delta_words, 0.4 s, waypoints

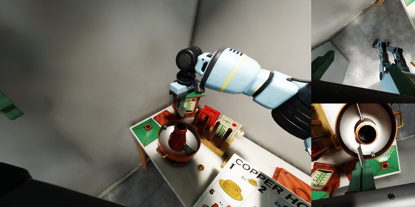R 115 306 372, 0 100 0, -83 0 -55, 1. L -355 148 169, 0 100 0, 98 0 -20, 110. Base. Camera 614, 0 62 79, 100 0 0

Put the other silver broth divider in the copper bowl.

R right 1 near 1 tipaway 0 close 1 L right 1 tipaway 0 B506503545
